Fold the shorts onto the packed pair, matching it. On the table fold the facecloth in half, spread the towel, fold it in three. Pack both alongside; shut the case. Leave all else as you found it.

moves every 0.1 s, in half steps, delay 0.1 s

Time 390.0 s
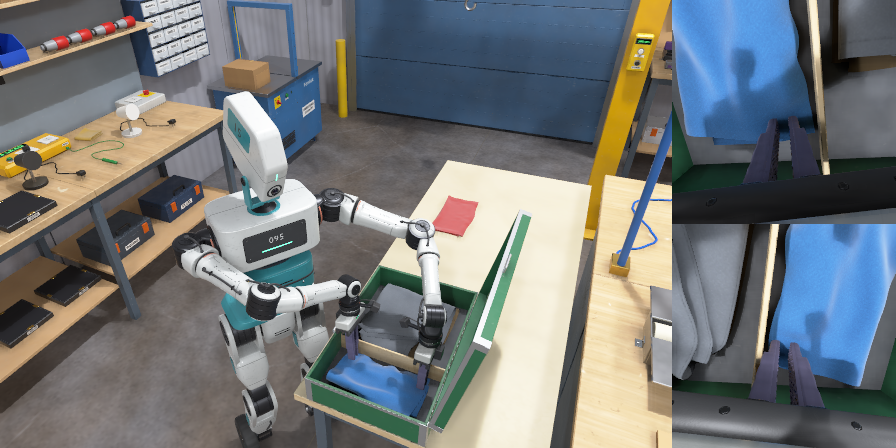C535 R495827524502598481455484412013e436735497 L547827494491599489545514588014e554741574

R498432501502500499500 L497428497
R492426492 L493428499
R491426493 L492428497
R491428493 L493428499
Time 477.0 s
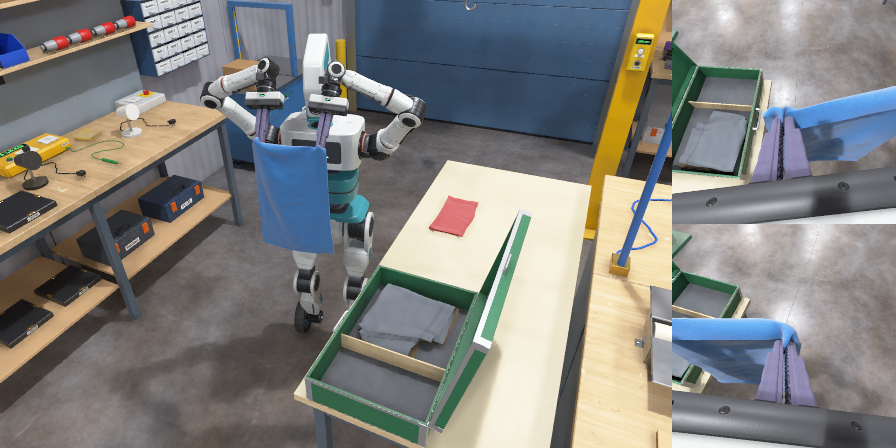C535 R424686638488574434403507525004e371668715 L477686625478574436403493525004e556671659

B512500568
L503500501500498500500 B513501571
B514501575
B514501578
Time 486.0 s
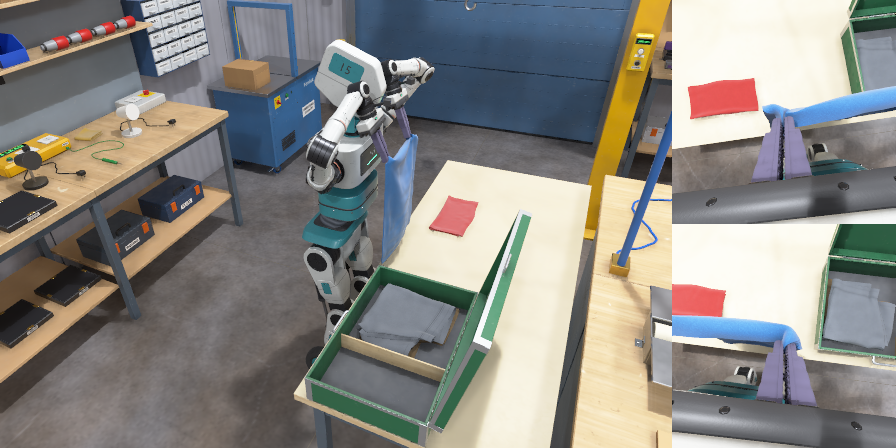C535 R533712649536592488454507412004e478672592 L558712696530592477454493412004e580671770

hold
hold
hold
hold
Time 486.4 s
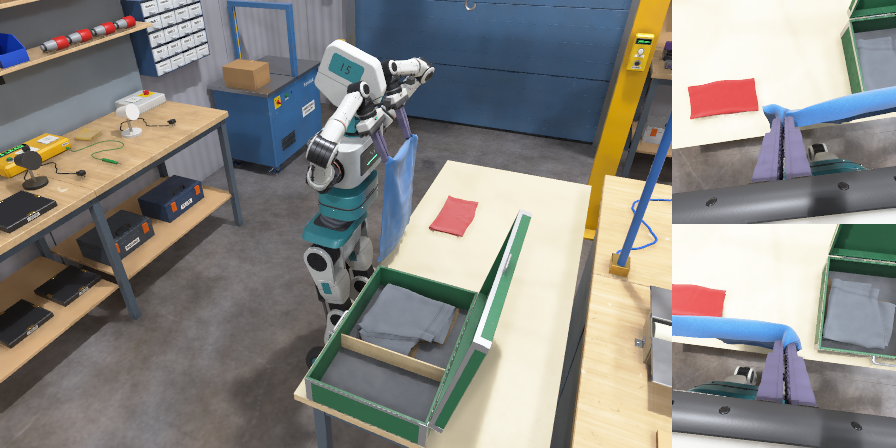C535 R533712648536592488454507412004e478672592 L558712696530592477454493412004e580671770

hold
hold
hold
hold
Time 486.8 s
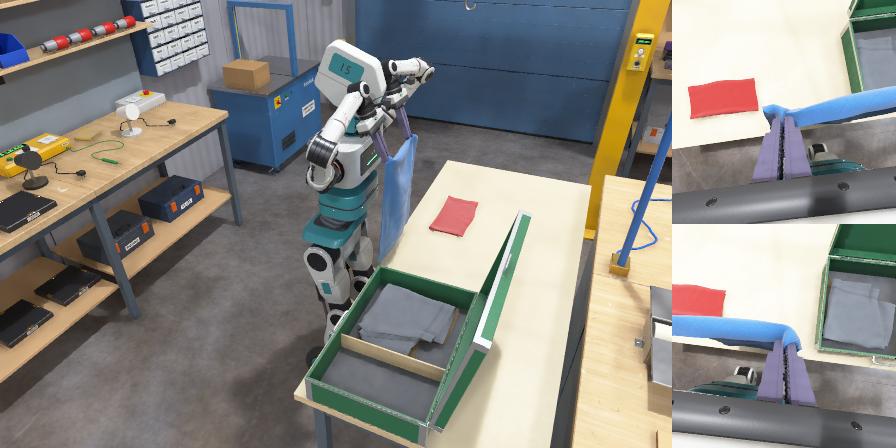C535 R533712648536592488454507412004e478672592 L558712696530592477454493412004e580671770

hold
hold
hold
hold
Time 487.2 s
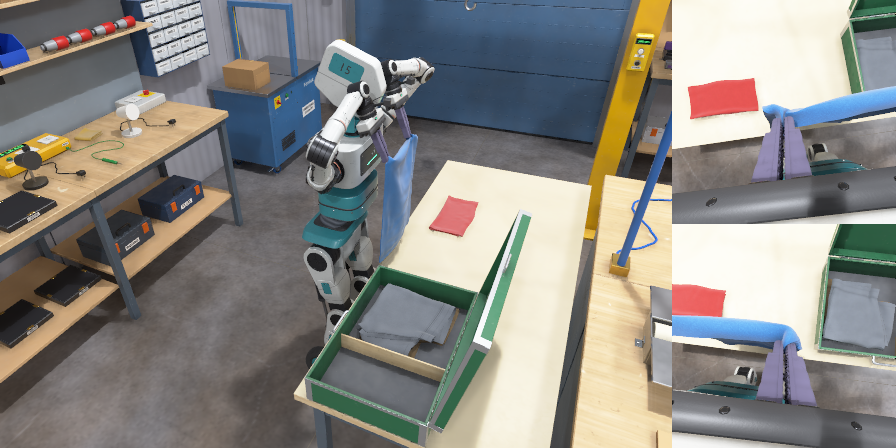C535 R533712648536592488454507412004e478672592 L558712696530592477454493412004e580671770

hold
hold
hold
R502502499 L502502499
R512506493502498504500 L513506495503500501500
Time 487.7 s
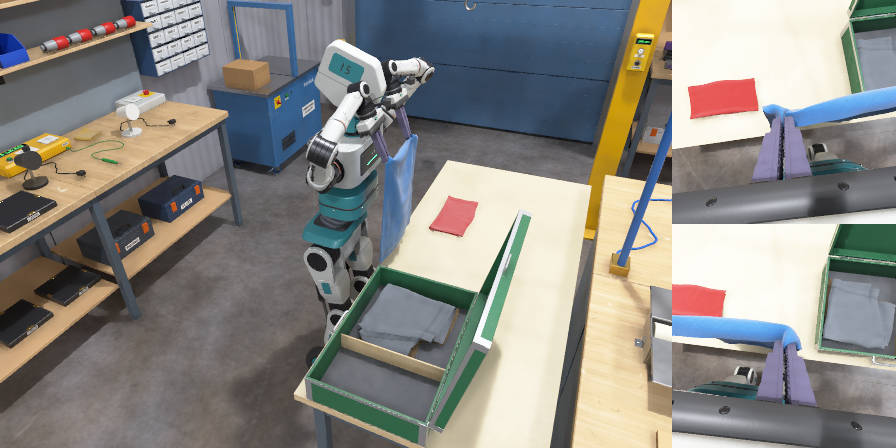C535 R533712648536592488454507412004e478672592 L558712696530592477454493412004e580671770

R524512486504498505500 L525512487504500505500
R534514482504500505500 L532516483503500507500
R534514482502500506500 L533516484503500507500
R529516486502498506500 L530518488502500506500
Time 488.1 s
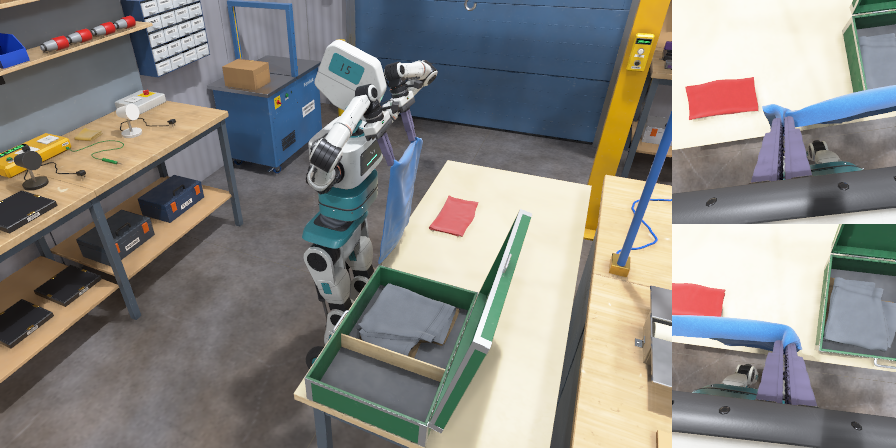C535 R539715645533594491454507412004e480675590 L563715693526594479454493412004e583673769

R525522487502498504500 L525520487502500504500
R524524486502500504500 L524522486
R524524486502500504500 L525524487503500503500
R525524487502500504500e508510494 L526524489
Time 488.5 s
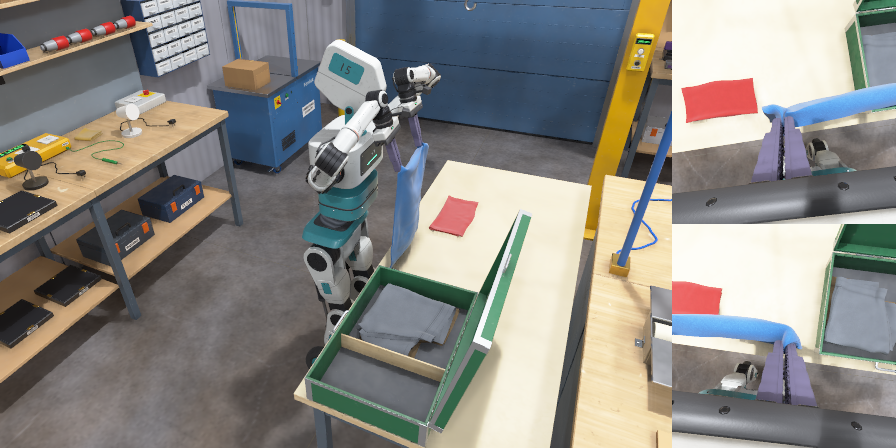C535 R544719642529595492454507411004e484677588 L569719690523595480453493412004e587677767

R525524487502500504500e508508494 L525524487502500504500
R525522487503500503500 L525524487502498504500
R525522487503500503500 L525524487502498504500
R526526485502500504500 L527526487503500503500
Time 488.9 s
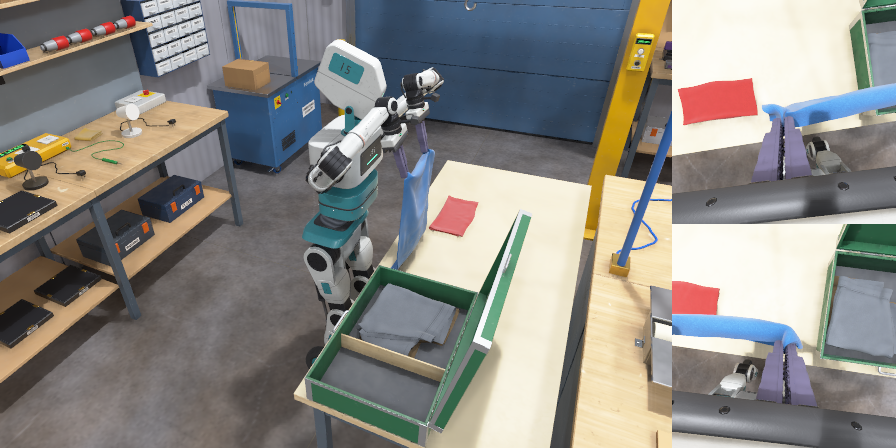C535 R550725640526596494454507412004e487680587 L575725688520596482454493412004e590681766

R527530487502498504500 L529528486504500505500
R529530486502498506500 L529530486502500506500
R529530486502500506500 L527530487502500506500
R529530486502500506500 L527530487502500506500
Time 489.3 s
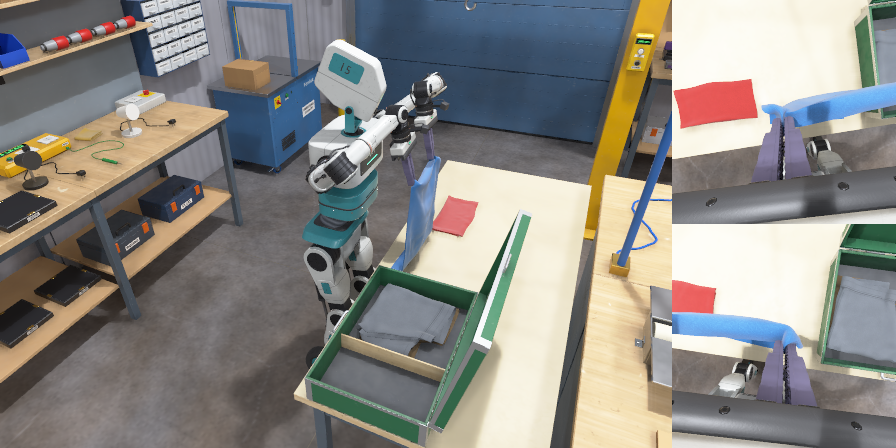C535 R556731636522597496454507411004e491683585 L581731684516597484453493412004e594685764

R527530487502500506500 L529530486502500506500
R526530485504500505500 L529530486502500506500
R527528487503500503500 L529528486502500504500
R528528484502498504500 L527530487503500503500
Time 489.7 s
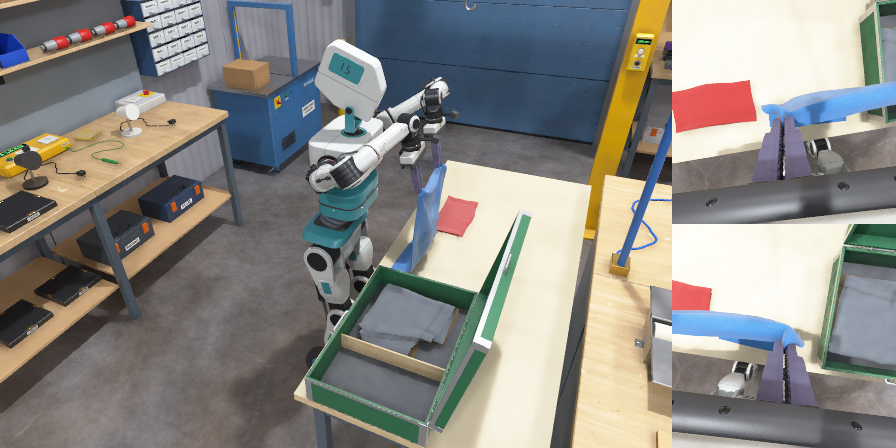C535 R562738633518598499454507412004e495687584 L587738681512598486453493412004e597689762

R526530485502498506500 L527530487504500505500
R529530486502500506500 L527530487502498506500
R529530486502500506500 L529530486502498506500e506512489
R527530487502500506500 L529530486502500506500
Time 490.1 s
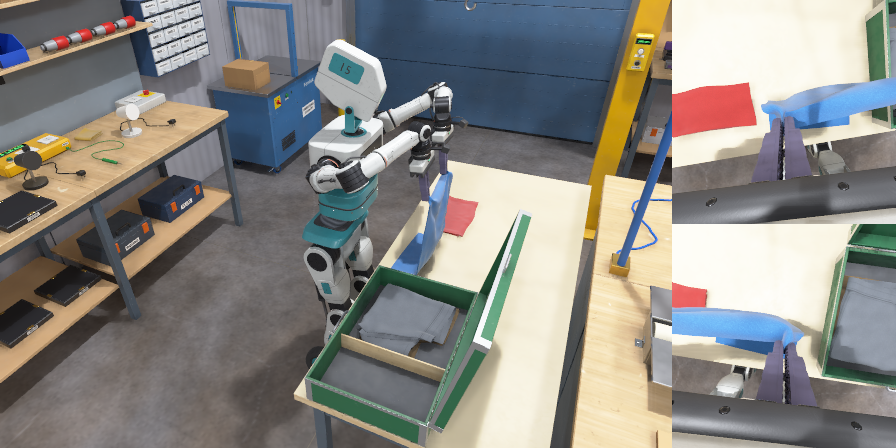C535 R568744630514599501454507411004e500691584 L593744678508599488454493412004e599693759

R527530487502500504500 L527528487502500504500
R529530486502500504500 L527528487502500504500
R529528486504500505500e517510504 L529530486504500505500
R526528485504498505500 L529530486504500505500
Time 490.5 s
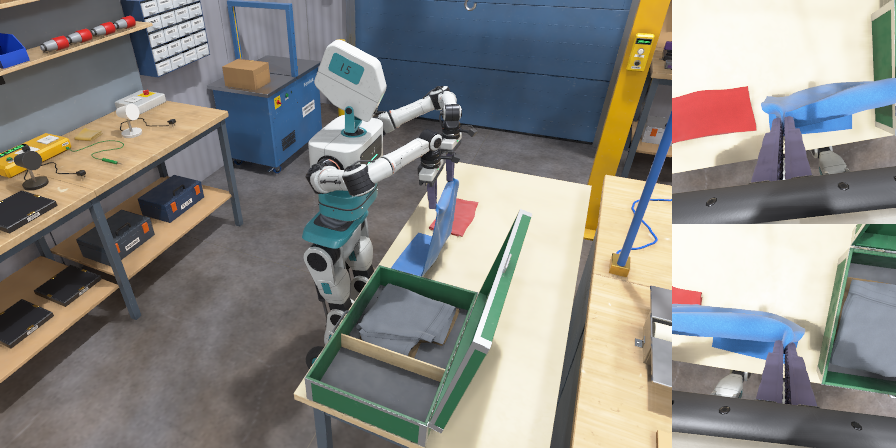C535 R574751627510599503454507412004e505694584 L599751675504599490454493412004e600697756

R526528485502498504500 L527528487502500504500
R527530487501500502500 L527528487501500502500
R527528487501500502500 L527530487502500504500
R526528485502500504500 L526530485
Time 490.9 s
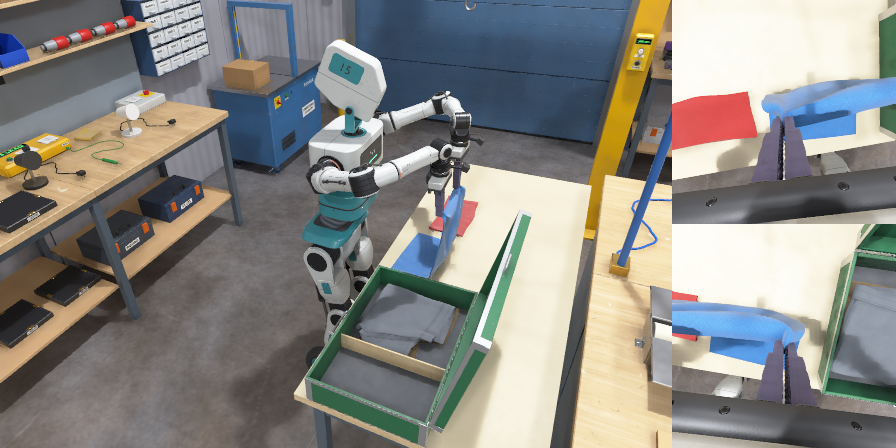C535 R580757624507600505454507411004e509697585 L605757672500600492453493412004e602701752

R527530487502500504500 L527528487502498504500
R527530487502500504500 L527528487503500503500
R527528487502500504500 L527528487503500503500
R527528487502500504500 L527530487502500504500
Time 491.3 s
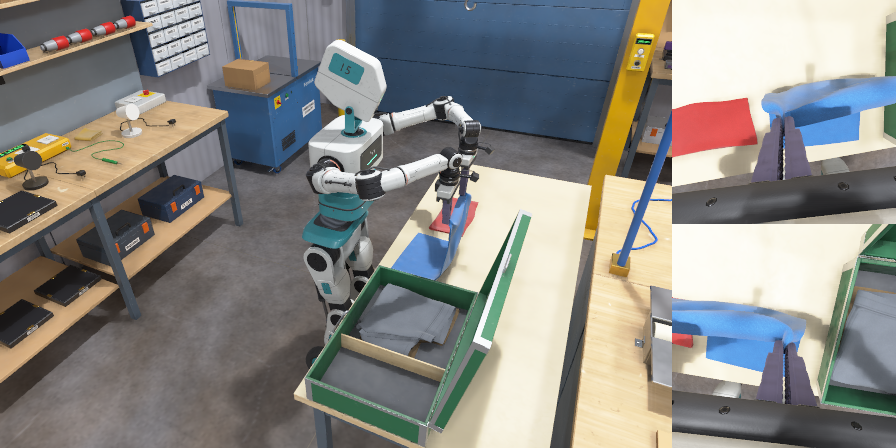C535 R586764621503600506454507412004e514701587 L611764669497600494453494412004e603704747

R527528487502498504500 L529528486
R527528487 L529528486501500502500
R526530485501500502500 L527528487503500503500
R528530484503500503500 L525530487503498503500
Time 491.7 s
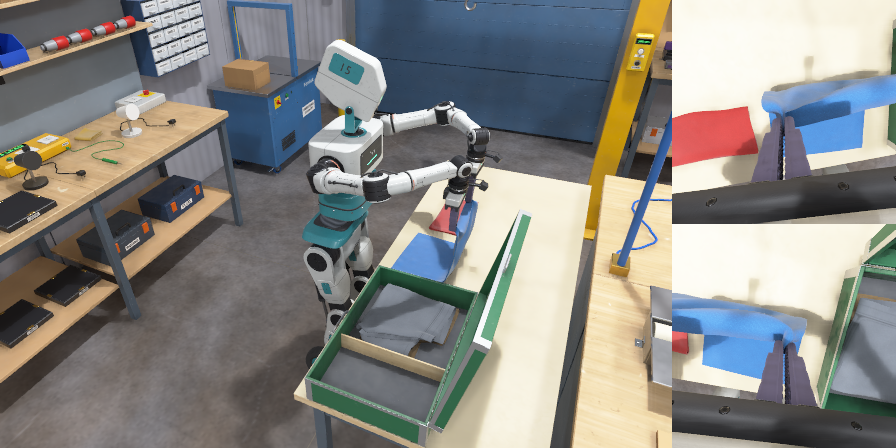C535 R592770618501600507454507411004e519705589 L617770666494600495453493412004e603708742

R529530486503500503500 L527530487502498504500
R527528487502500504500 L527528487502500504500
R527528487 L527528487502500504500
R527528487502500504500 L527528487501500502500
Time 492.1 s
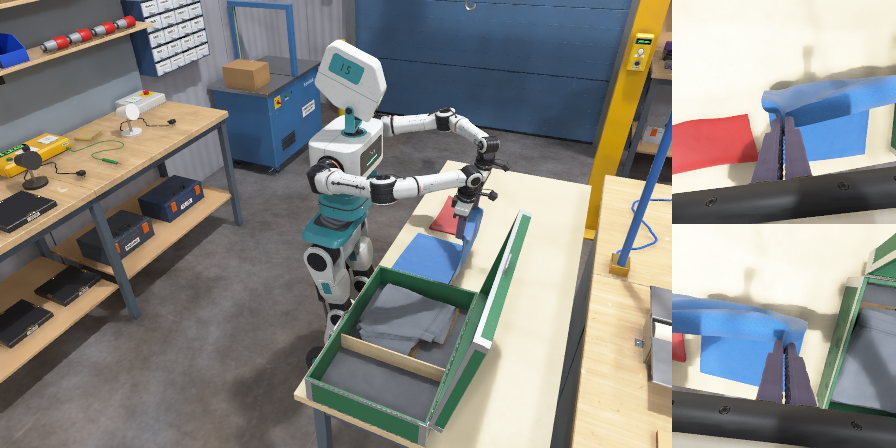C535 R598776615497599510454507411004e525709593 L623776663491600497453493412004e603713736

R525526487 L525528487501500502500
R514516492 L517516493
R505506496 L506504498
R499500498500500500500
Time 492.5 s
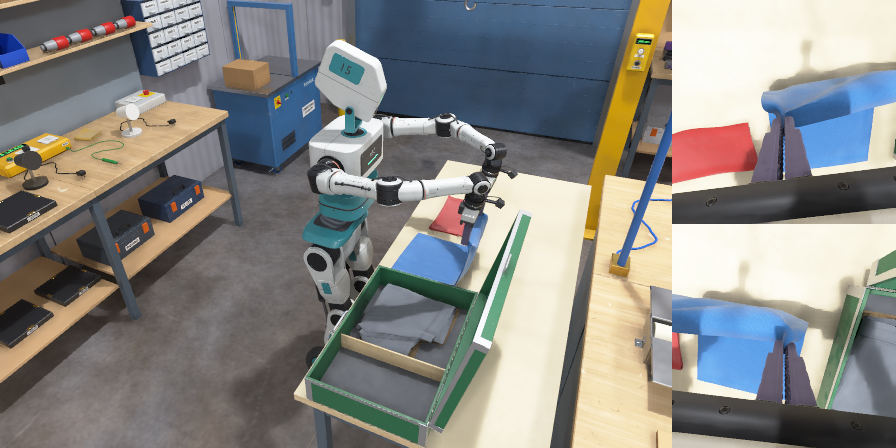C535 R602781613496599510454507412004e530713597 L627781660489599498453493412004e602716730

hold
hold
L500500500
L500500500
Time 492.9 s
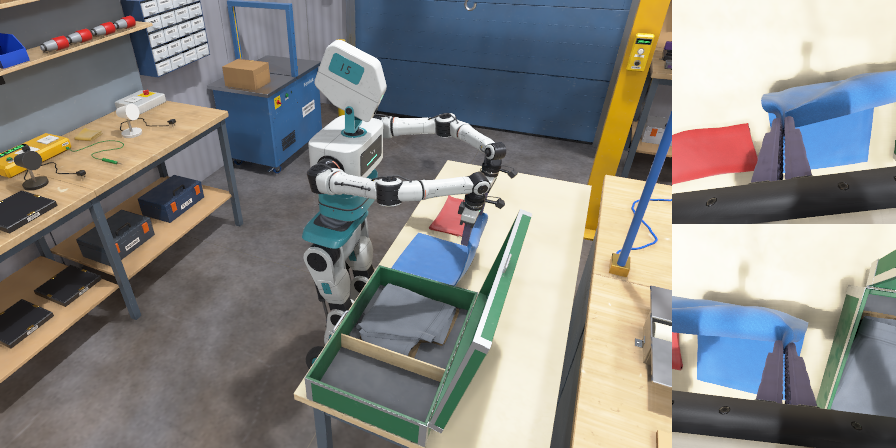C535 R602781613496599511454507412004e530713597 L627781660489599498453493412004e602716730

hold
hold
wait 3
R506508493498500496500 L510508492499500498500
R512514486495502493500 L517516482498502494500
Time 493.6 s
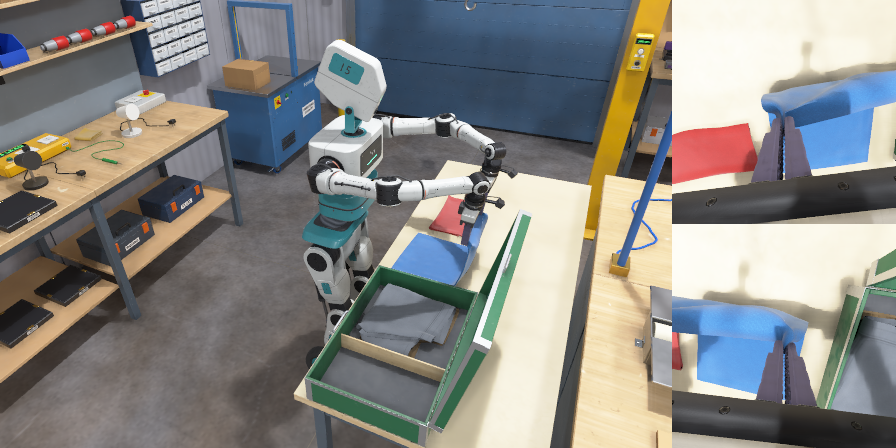C535 R602781613496599511454507412004e530713597 L627781660489599498453493412004e602716730

R515518483495504493500 L519520479497502493500
R515518483494504492500 L522518480496502491500
R513520484496504491500 L522518480496502491500
R513518484496504491500 L519518479496502491500
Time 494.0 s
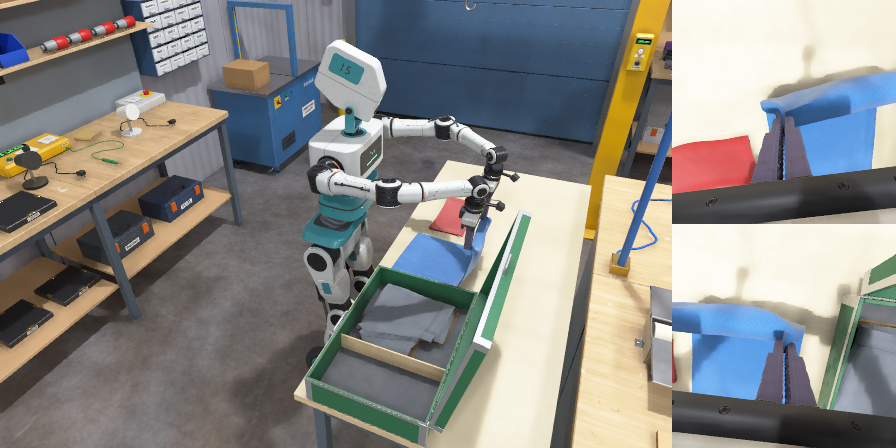C535 R605785609501600507452507412004e529714596 L631785656494600496451493413004e601718726

R513518484494504492500 L520520481496502491500
R513518484494504492500 L520520481494502492500
R514518486494504492500 L518520482494500492500
R515520485496502491500 L519520483494500492500
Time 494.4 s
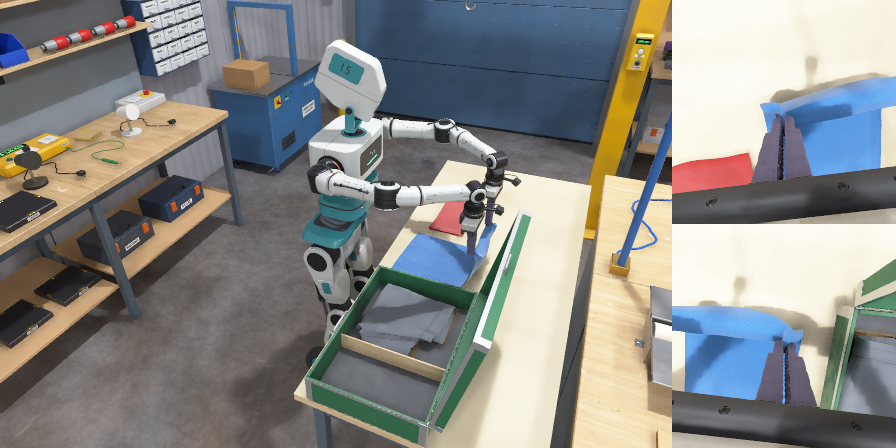C535 R607789606507600503450507414004e528716594 L635789652500600492450493414004e600720724

R515520485496500491500 L520520485495500489500
R514520486494500492500 L517520484495498489500
R515520485494502490500 L517520484494498490500
R512520488496502491500 L514520486495500493500
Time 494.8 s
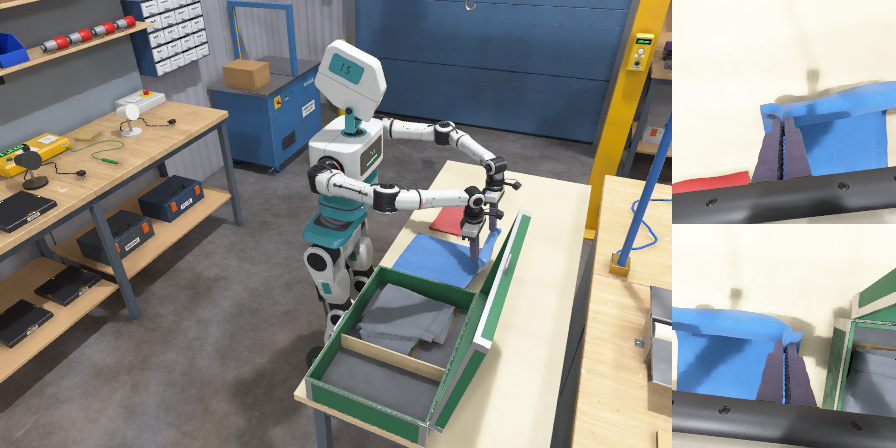C535 R611793603514599500450507414004e527718593 L639793648507599489449494414004e600722723

R494514496500500500500 L500514496500500500500
R476508505503498507500 L484508502505500507500
R472506511506500510500 L476506510506500508500
R475508513506500510500 L475506513506500510500
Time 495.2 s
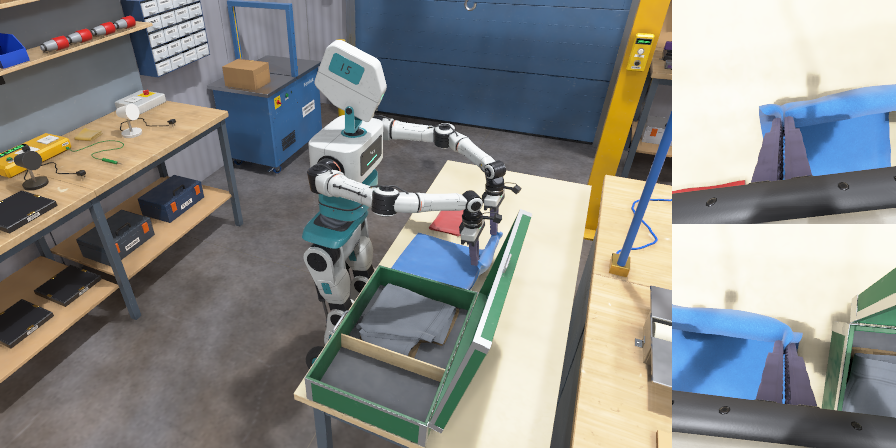C535 R610796602515599499450507414004e526719591 L639797647508599488449493414004e600724722

R476508514506500510500 L477508514506500510500
R477506514506500508500 L477508514506500510500
R477506512504500509500 L475508513506500508500
R475508513505498511500 L476508514506500508500
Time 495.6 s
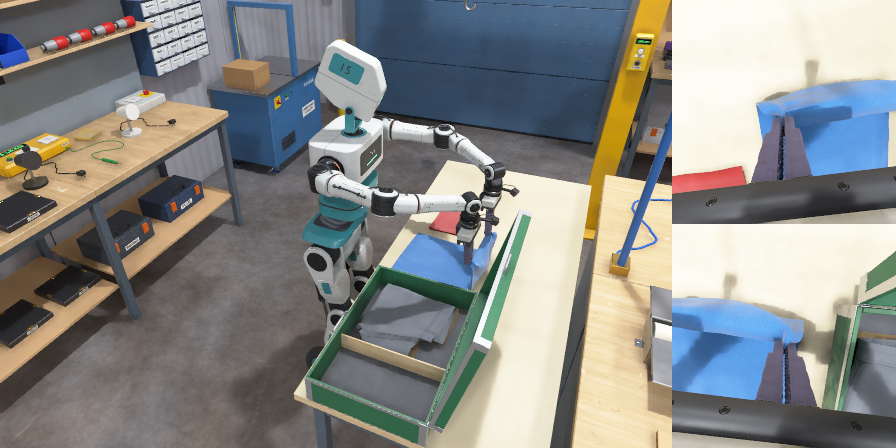C535 R604798605508600504449507414004e526720591 L634798650500600492450494414004e599725721

R474512515506498510500 L476512514506502508500
R476516514506500508500 L474514515504502509500
R473518513506500508500e494500496 L473516513504500509500
R471516514504500509500 L474516515506500508500
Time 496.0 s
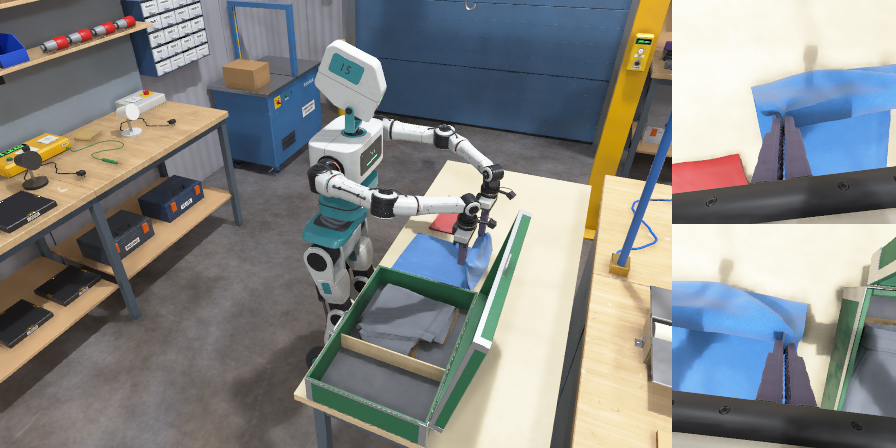C535 R599800608501600507450507414004e525721590 L629801653494600496449493414004e600726723

R473514513503500507500 L474516515506500508500
R474518515505500507500 L474518515505500507500
R477520514505500507500 L476520514504500505500
R479522511 L479522513502500504500
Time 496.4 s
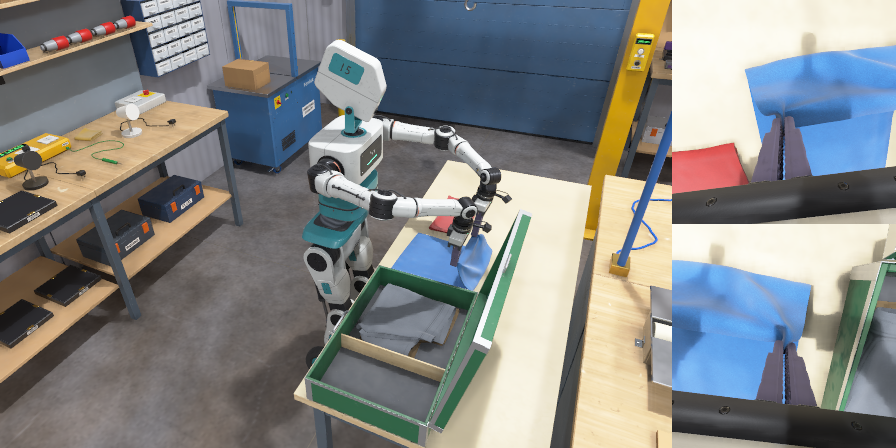C535 R593804611495599511449507414004e524722589 L623804656488599499449493414004e601728725

R480524510501500502500 L481524512502500504500
R480524510501500502500 L479524511
R479524511 L480524510501500502500
R479524511501500502500 L481522512501500502500
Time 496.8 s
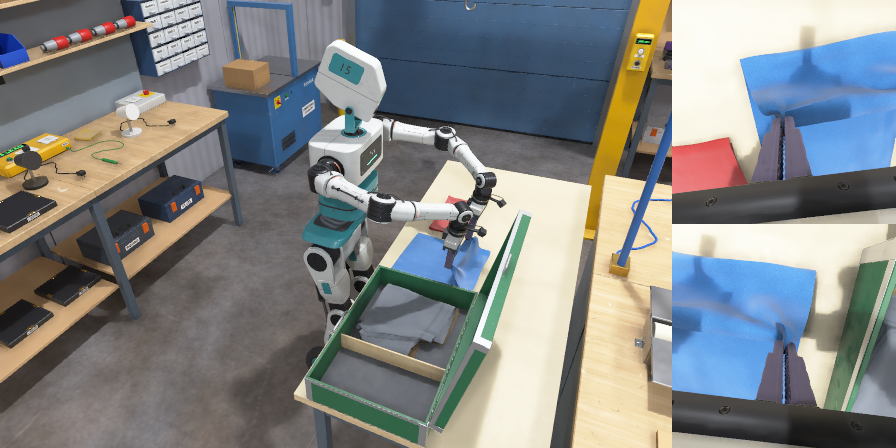C535 R589809613493599512449507414004e523724588 L618809659486599501449493414004e602731728

R480524510 L481522512
R480524510501500502500 L480524510503500501500
R483524511 L482524509
R485524511 L485524511500498500500e504502509
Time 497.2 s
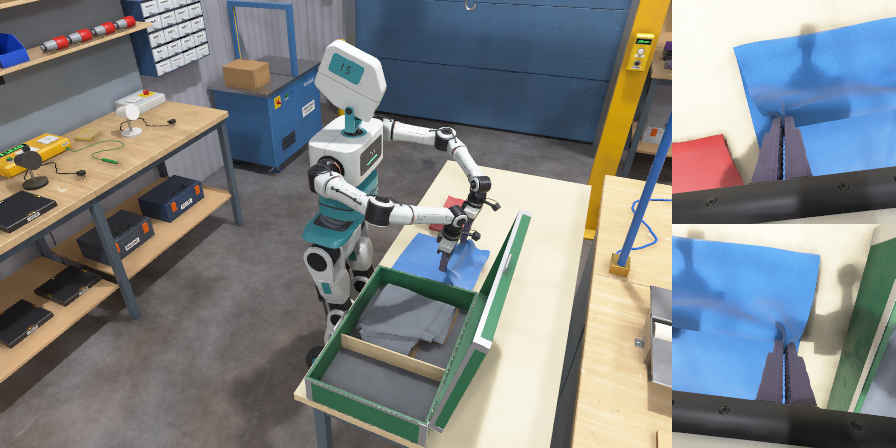C535 R584815616492599512449507414004e521726586 L614815661485599501449494414004e603733730

R486524508499500498500 L485524511497498499500
R485524506498500496500 L486522508497500497500
R486524508498500496500 L486524508
R486524508498500496500 L486524508498500496500
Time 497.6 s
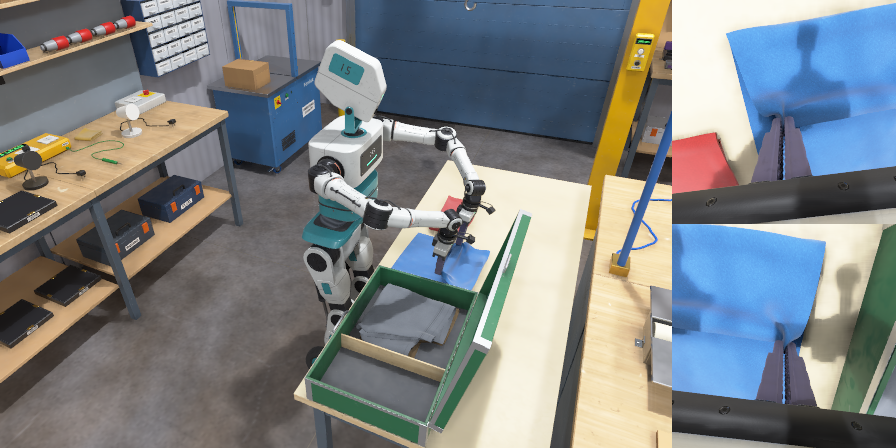C535 R581820618493599512449507414004e519728585 L611820663486599500449493414004e604734734

R487520505498500494500 L488522507498500494500
R489518505498500494500 L490518506498498494500
R493510503497500497500 L493510505498498496500
hold
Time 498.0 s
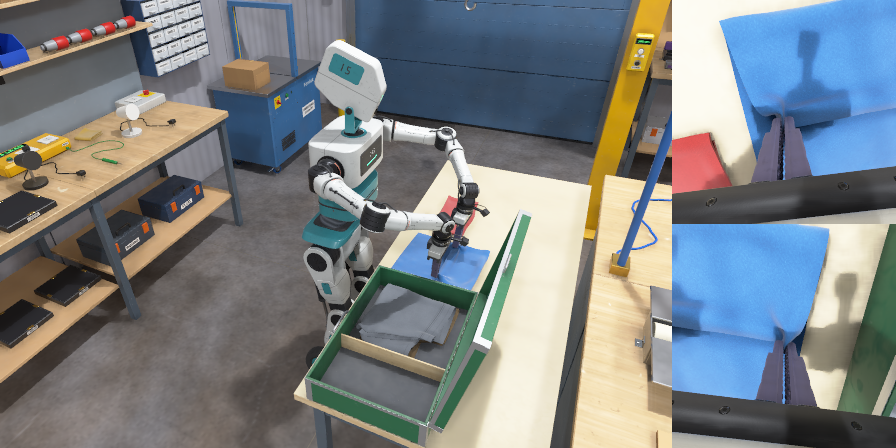C535 R578824619497599510450507414004e517729583 L608825665489599499450493414004e604735736

L500500500
R500500500
hold
R496506502500502500500 L500504500502500499500
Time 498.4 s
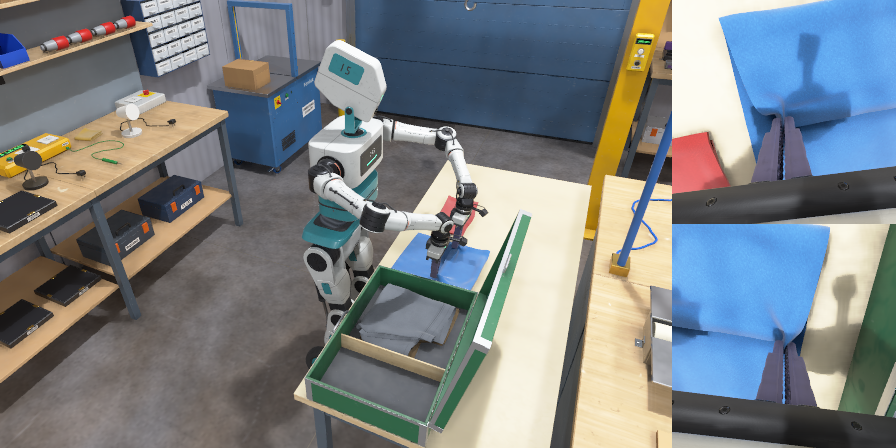C535 R578825619497600509450506414004e517729584 L608825665490599498450493414004e604735737

R493510503498502501512 L500508500501502497514
R492508497 L502508506
R494502492500500500522 L505504513502500499530
R493500488 L509500516
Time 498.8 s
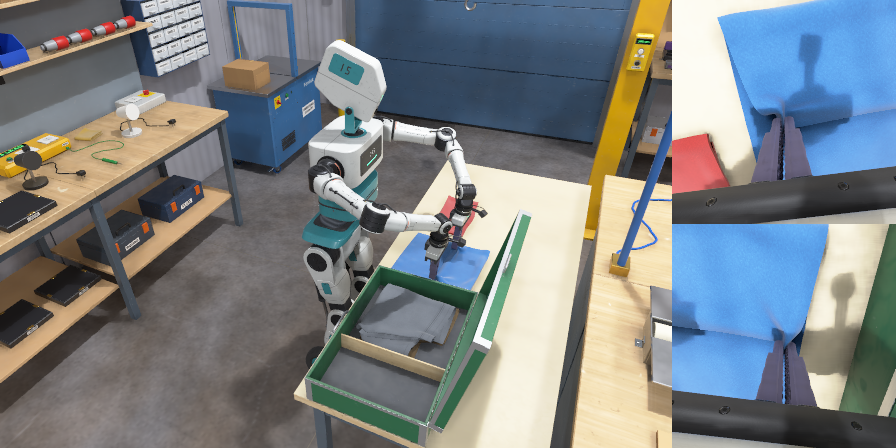C535 R577826619497600509449506414004e517729583 L608826665491600499449494414011e604735737

R494498490500500500523 L509496516500500500526
R496496491 L509496516
R498492494 L508492514500500500504
R498474496 L506474508
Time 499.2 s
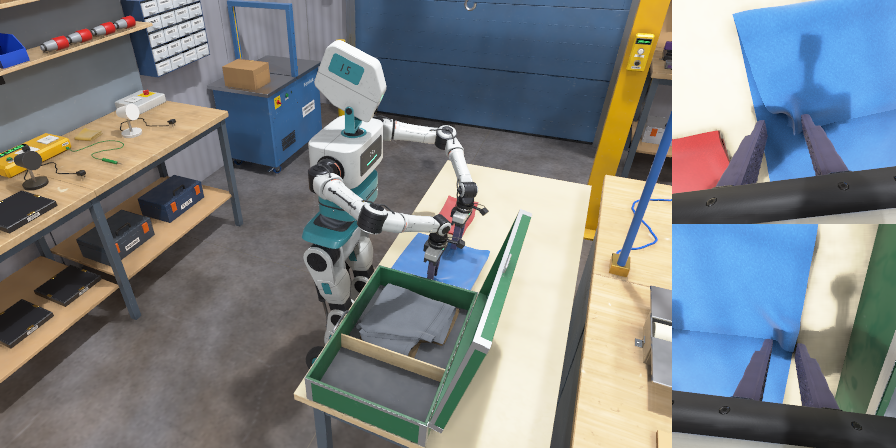C535 R576826617497600509449506414032e515729582 L610826669491600499449495414051e605735740

R499456498500498500510 L502456506500502500494
R496452500499488498500 L498452510499510498500
R493460503498476496500 L495460515497520499500
R493464505500470496500 L494464518497524499500
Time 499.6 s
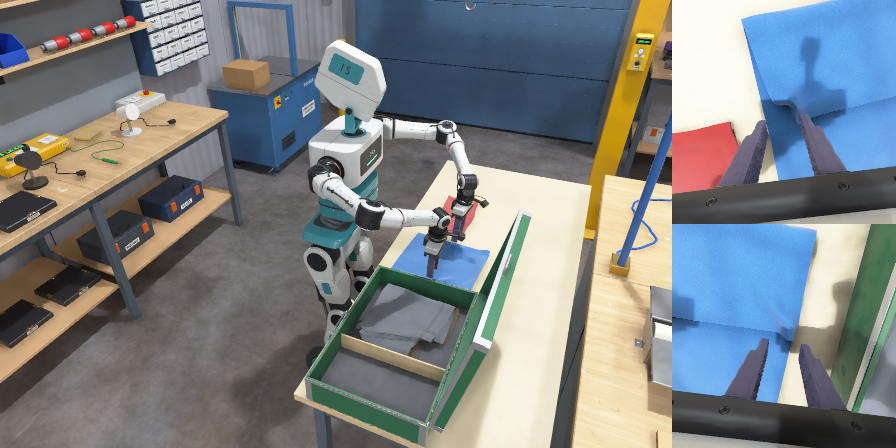C535 R575817617498600508455506411042e513725581 L610817671492600499444495417045e606731743

R493464505501470497500 L493464516497524499500
R493464503499470498500e492478497 L493464516497524499500
R493464505499470498500e490476496 L494464518497524499500
R493464503500470496500e487480495 L493464516497524497500
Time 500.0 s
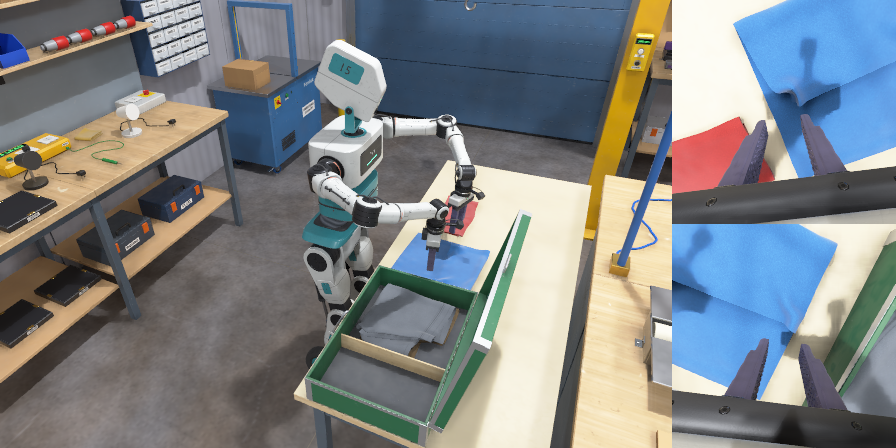C535 R573809618499600507477507403042e511721580 L609809675493600498430494429045e606726749

R493464503500470496500 L493464516497524499500
R493464503501470497500 L493464516497524499500
R494466507499470498500 L493464516497526499496
R490472508498470496500 L489472511497530499500
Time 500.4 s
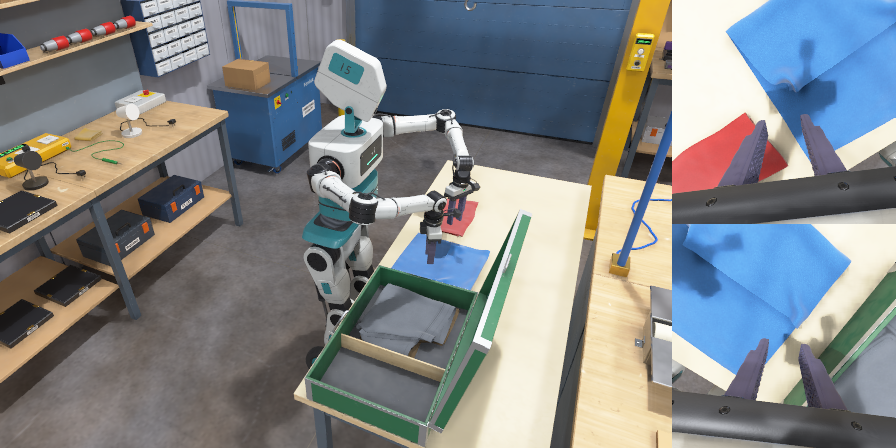C535 R572801619500600507500507400042e508717579 L607801678494600496418493443045e606722754

R489476511500470496500 L487478505497532497500
R488480512502468495500 L484480504495534498500
R488480512500468496500 L484480504495536498500
R489480511500468496500 L483480505495536498500
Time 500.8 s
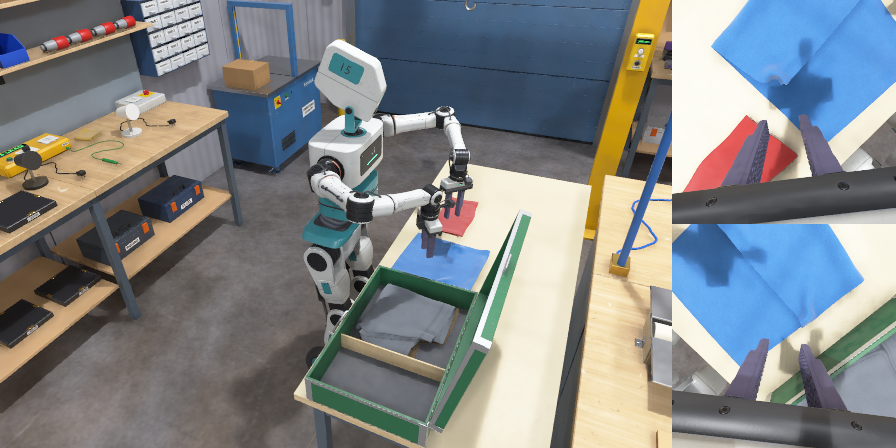C535 R569796621502600508524507403042e505715578 L605796680495600494406493466041e606720758

R490480513500468496500 L482480503497536497500
R488482514500468496500 L484480502497536499500
R488482512500468496500 L484480504496536500500
R488480512502468495500 L483480505495534498500
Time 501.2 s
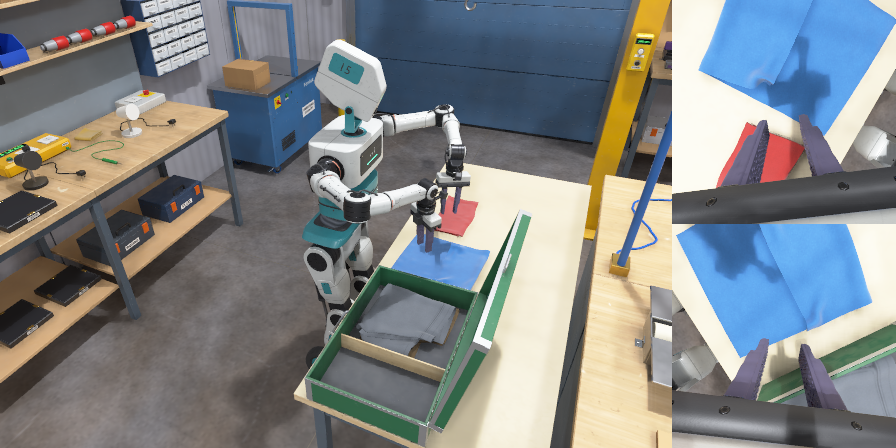C535 R567792624504600508547505412042e503714577 L601792681495600493400494493041e606719760

R488480514502468495500 L483482505495534498500
R488480514500468496500e490490498 L484482504497536497500
R488480514500468496500e491486499 L484480504497536497500
R489480511500468496500 L484480502496534500500
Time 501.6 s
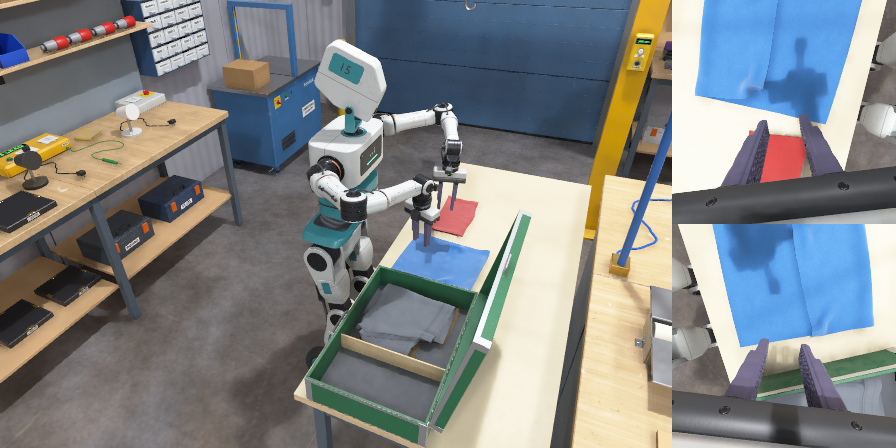C535 R565787627506599510567503426042e500713576 L597787682495599491402497521041e606718763

R488482512500468496500 L482480503496534500500e498490510
R488480514500468494500 L483480505495536498500e497488508
R488482514500470496500 L484482504495534498500
R492490508501482497500 L490488502497520499500
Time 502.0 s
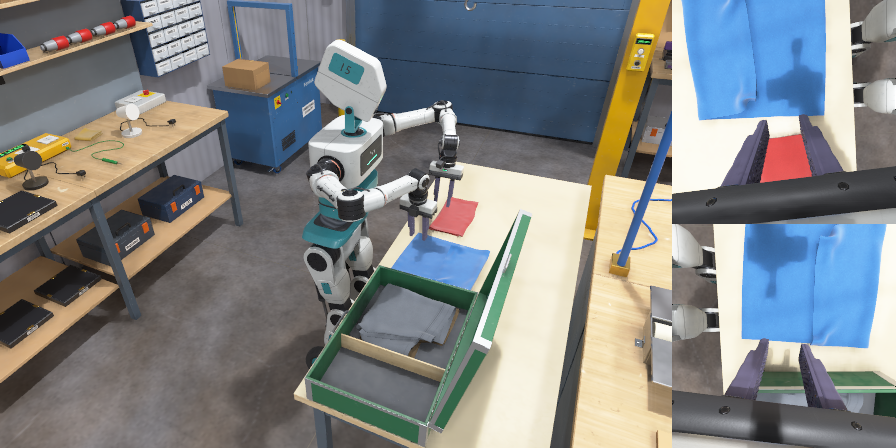C535 R562783629508599511583500445042e498711575 L593783683493599488411500546041e605716765

hold
hold
hold
R492522506 L490524506
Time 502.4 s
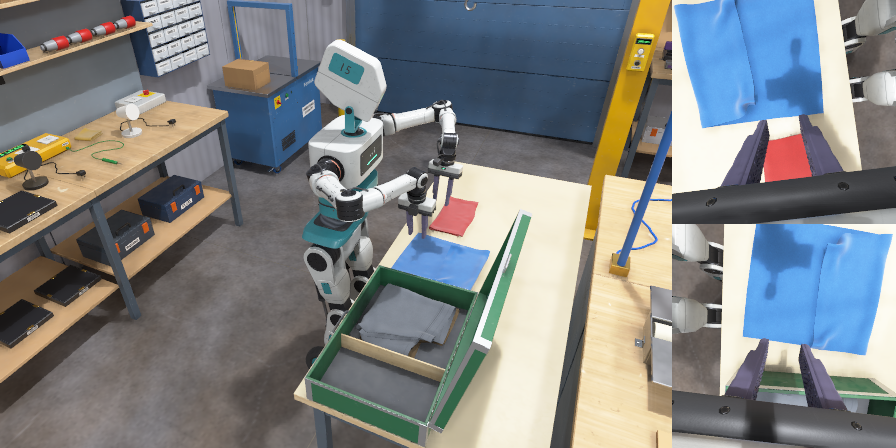C535 R561782630508599512586500449042e497711575 L593782683493599488414500551041e605716766

R481548512 L481550512
R477558514 L477560514500502500500
R478556515 L478556515
R478556515 L478556515
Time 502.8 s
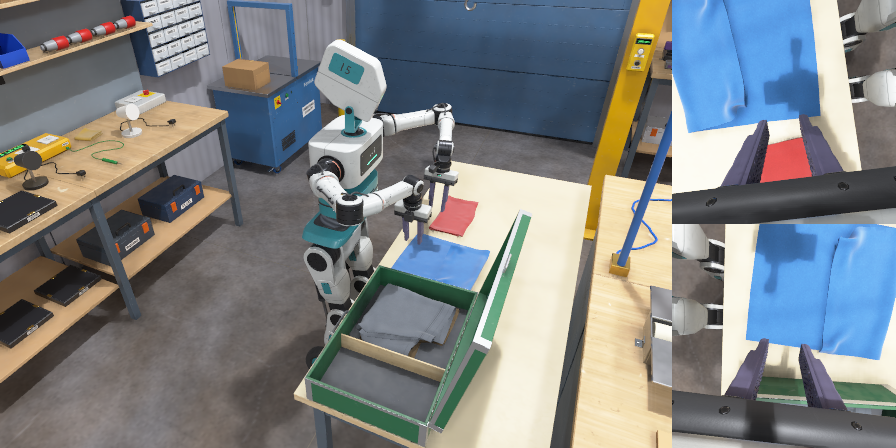C535 R558792632508599512586500449042e497715574 L589792685493599488414500552041e605720767

R477556514 L479556513
R477556514 L479558513
R476556514e504518500 L477556514
R477556514500502500500 L478556515
